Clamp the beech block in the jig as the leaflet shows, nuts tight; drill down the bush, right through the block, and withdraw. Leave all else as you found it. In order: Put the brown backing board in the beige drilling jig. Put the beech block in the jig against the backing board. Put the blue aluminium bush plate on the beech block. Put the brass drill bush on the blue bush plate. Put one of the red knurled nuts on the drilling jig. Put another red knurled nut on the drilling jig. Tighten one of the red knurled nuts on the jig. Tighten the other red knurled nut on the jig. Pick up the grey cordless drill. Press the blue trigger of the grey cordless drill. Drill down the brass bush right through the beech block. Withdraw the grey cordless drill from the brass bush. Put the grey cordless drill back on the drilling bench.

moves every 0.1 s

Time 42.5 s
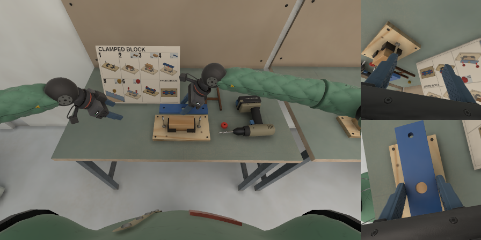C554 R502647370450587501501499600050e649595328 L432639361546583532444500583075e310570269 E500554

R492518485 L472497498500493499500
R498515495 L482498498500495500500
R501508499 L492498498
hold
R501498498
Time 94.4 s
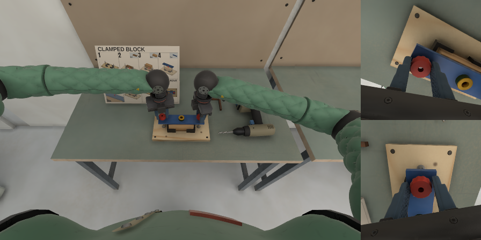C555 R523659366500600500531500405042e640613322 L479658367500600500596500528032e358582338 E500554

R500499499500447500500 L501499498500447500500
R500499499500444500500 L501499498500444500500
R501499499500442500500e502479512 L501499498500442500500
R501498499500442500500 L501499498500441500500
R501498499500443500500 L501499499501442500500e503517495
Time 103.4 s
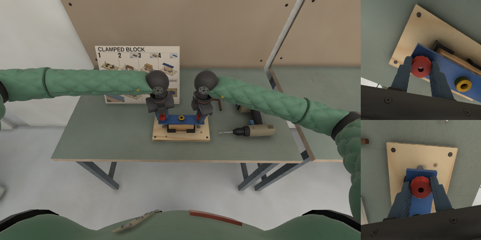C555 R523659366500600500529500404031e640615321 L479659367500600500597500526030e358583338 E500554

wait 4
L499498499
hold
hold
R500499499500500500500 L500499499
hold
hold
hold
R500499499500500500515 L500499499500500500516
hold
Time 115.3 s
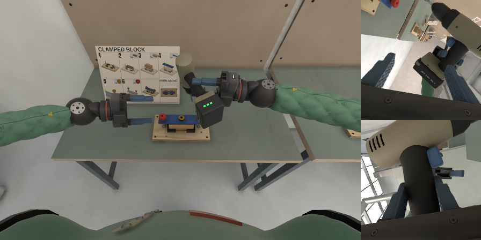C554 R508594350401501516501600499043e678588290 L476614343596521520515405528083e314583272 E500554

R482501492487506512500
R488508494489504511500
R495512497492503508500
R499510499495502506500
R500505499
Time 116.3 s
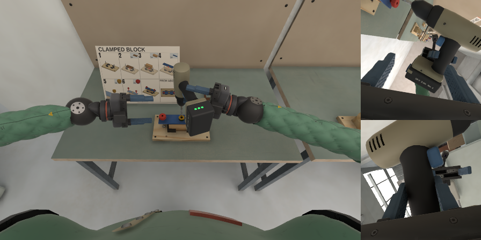C554 R504600349403490523485597482043e671610283 L476614343596521520515405528083e314583272 E500554

hold
hold
R500496498
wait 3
R501497499501500502505
R501499499
R501502500
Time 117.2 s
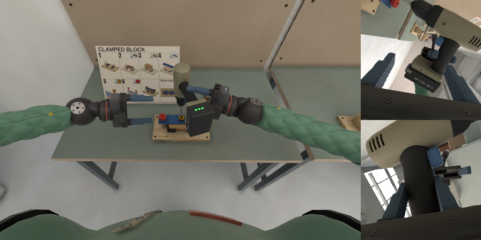C554 R504601349403489523484597483043e671612282 L476614343596521520515405528083e314583272 E500554

R500502500
R500502500
R500502499
R500502498
R500502498
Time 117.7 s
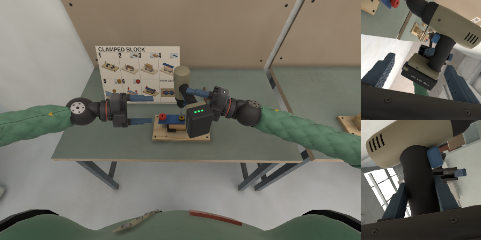C554 R504604349403489523484597482043e670614281 L476614343596521520515405528083e314583272 E500554

R500502499
R501502499
R501502499
R500502499
R500502499
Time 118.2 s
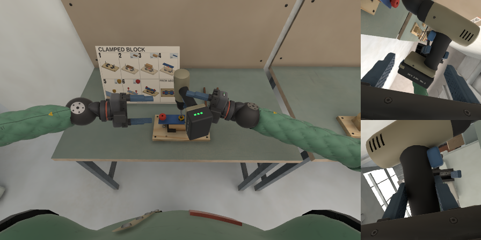C554 R504607349403489523485597482043e669616279 L476614343596521520515405528083e314583272 E500554

R500502499
R500502499
hold
hold
hold
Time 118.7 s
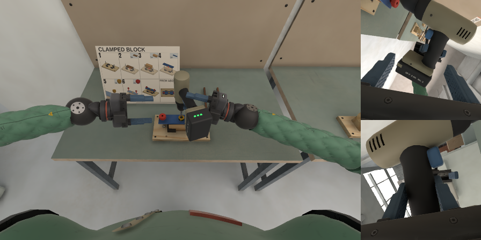C554 R504609350403489523484597482043e669618278 L476614343596521520515405528083e314583272 E500554

L507498502503498499500
L516497507507496497500
L526496513512493495500
L534495517515490494500
L539495518515490494500e524504556
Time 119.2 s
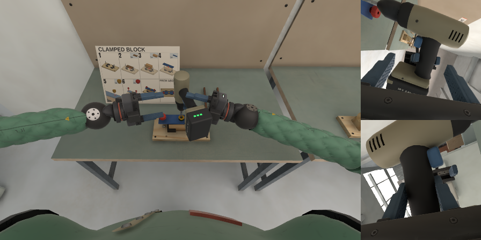C554 R504609350403489523485597482043e669618279 L487613349594510533506401512083e318588283 E500554

L542495519515491494500e530507560
L537498516509494497500e529508550
L531497512504497499500e526505541
L527498509e524502536
L523498508501500500500e521500531
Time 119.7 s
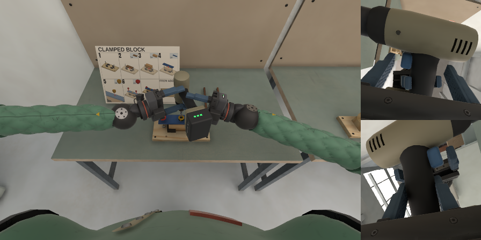C555 R504609349403489523484597482043e668618278 L504612357592501540501400500083e332590307 E500554

L520498507
L515499506500500500494
L509499503
hold
L500498498500500500494
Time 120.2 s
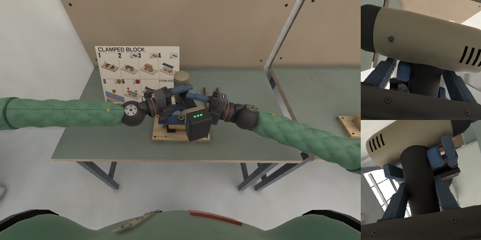C555 R504609349403489523484597482043e668618278 L510612359592501540501400500070e337589315 E500554

hold
L499498498500500500494
hold
L500498499500500500494
R500497499 L500498499
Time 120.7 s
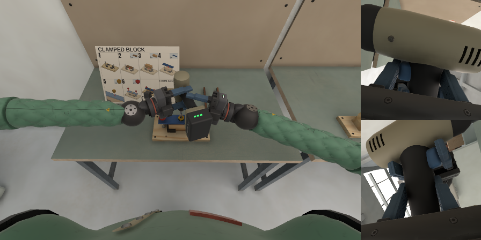C555 R504609349403488523484597483043e668618278 L510612359592501540501400500059e337589315 E500554

R500497499500500500500 L500498499500500500494
hold
L499499498500500500494
R499496498
hold
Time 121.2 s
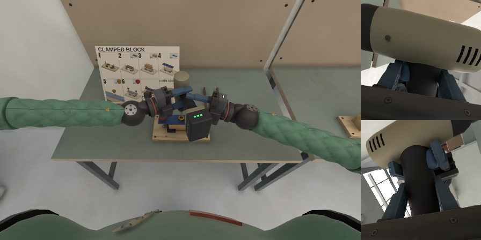C555 R504609349403489523485597482043e669617278 L510612359592501540501400501054e337589315 E500554

hold
L500499499501500500494
hold
hold
hold
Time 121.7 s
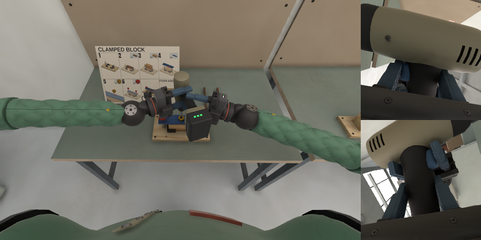C555 R504609349403489523485597482043e669617278 L510612359592500540500400500054e337589315 E500554

hold
hold
R499497499 L500501499
R499499500 L499503500
R499500500 L499504500
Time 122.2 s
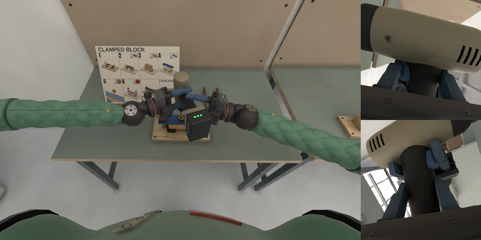C554 R504610349403489523485597482043e668618278 L510612360592500540500400500053e337590315 E500554

R499501500 L499505500
R499503501 L499507501
R499504503 L499508502
R499504503 L499508503
hold
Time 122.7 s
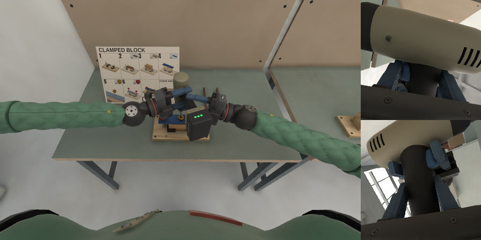C554 R504610351403487522483597483043e667620279 L510613361592499539499400500053e337593316 E500554

R498504504
hold
hold
R498505503 L499509502
hold
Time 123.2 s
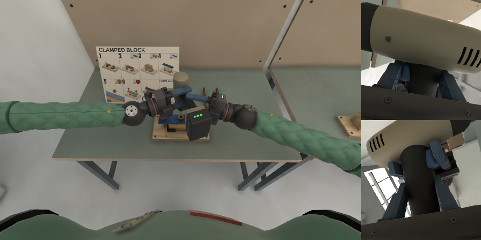C554 R504610351403488522484597483042e667620280 L509613361592499540499400500054e337593316 E500554

hold
hold
R498507504
R498505503499502497500 L498508502500499502504
R498507503 L498509502500499502504
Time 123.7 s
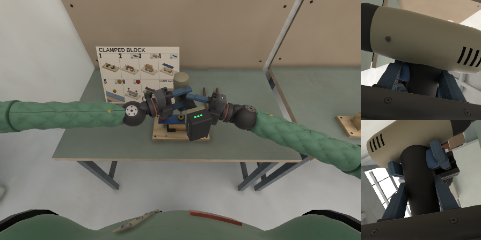C554 R504610351403488523483597482042e667621279 L510613361592500540500400499054e338593316 E500554

R498505503
R498506503
L498508503499499502504
R498504503499501498500 L498508503499499502504
hold
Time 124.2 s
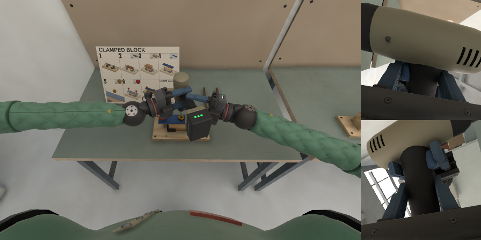C554 R504610351403487522483597483043e667620279 L510613361592499540499400500054e337593316 E500554

hold
R498507502
R498504502
hold
hold
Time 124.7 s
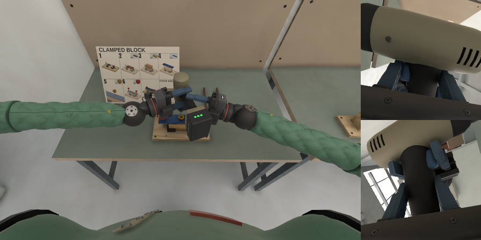C554 R504610351403488522484597482042e667620280 L509613361592499540499400500054e337593316 E500554

hold
hold
hold
hold
hold
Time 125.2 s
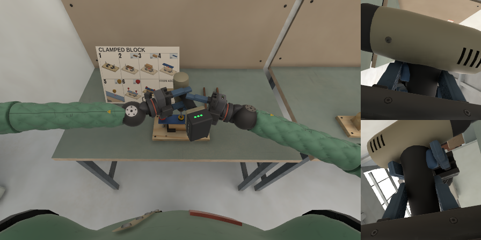C554 R504611351403488522484597482042e667620279 L509613361592499540499400500054e337593315 E500554

hold
R498506502
R498504502
R499505503
R498503503
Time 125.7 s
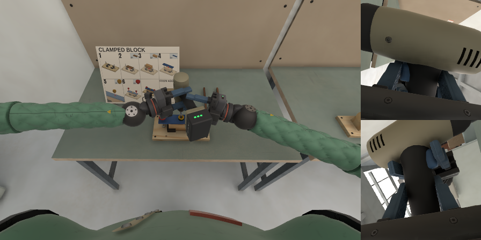C554 R504611351403488522484597482042e667620279 L510613361592499540499400500054e338593315 E500554

R498503503
hold
hold
L499506501
hold
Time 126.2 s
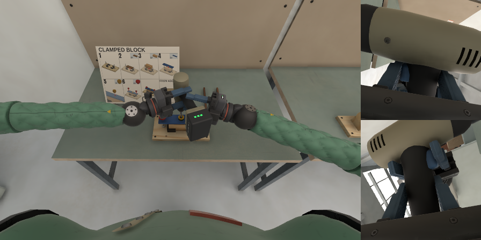C554 R504611351403488522484597483043e667619279 L509613361592499540499400500054e338593315 E500554

hold
hold
R498505502
R498502503
L499506501
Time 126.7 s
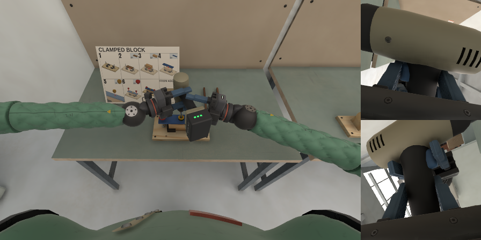C554 R504611351403488523484597482042e667619279 L509613361592499540499400500054e337593315 E500554

hold
L499507501501500502504
R498505502 L499507501500500502504
R498503502
hold
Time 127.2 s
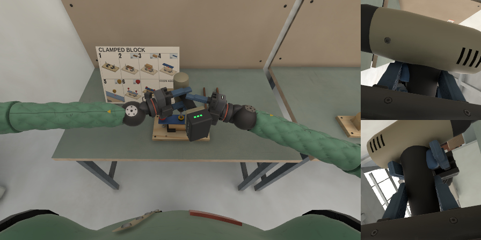C554 R504611351403488523484597483043e667620279 L509614361592500539500400500054e337593315 E500554

hold
hold
hold
R498503502 L499507501500499501504
L498506500500499501504
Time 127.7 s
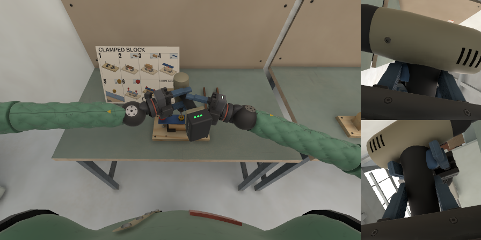C554 R504611351403488522484597482043e667620279 L509613361592499540499400500054e337593315 E500554

L499507501500500502504
R499504503
R499503503
R499504502
R498502502 L499506501500499501504
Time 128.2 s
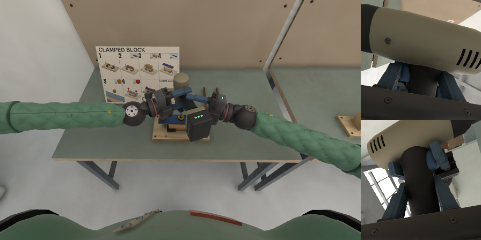C554 R504611351403488522483597482043e667621279 L510614361592500539500400500054e338593315 E500554

hold
R498502502 L498507501500500502504
R499505502
R499502502 L499506501501500501504
R499502502
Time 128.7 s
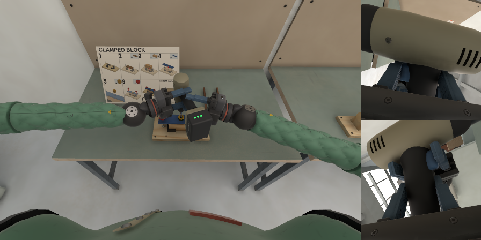C554 R504611351403488523484597482043e667620280 L509614361592499540499400500053e338593315 E500554

hold
hold
hold
hold
R499503502
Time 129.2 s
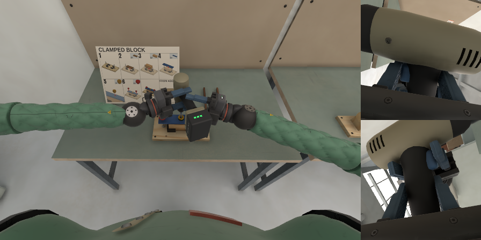C554 R504611351403489522485597482042e667619280 L509614361592499540499400500054e338594315 E500554

hold
L499506501
R499504503
R498503502
R499504502
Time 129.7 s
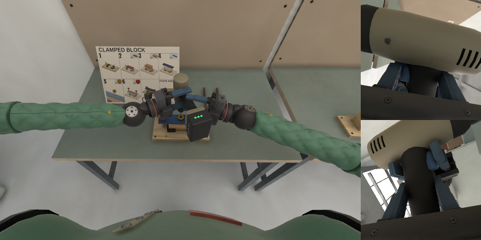C554 R504612351403488522484597482043e667620279 L509614361592500540500400500054e338593315 E500554

R498502502
L499506501500500502504
L499506501500500502504
L500506500500500501500
hold
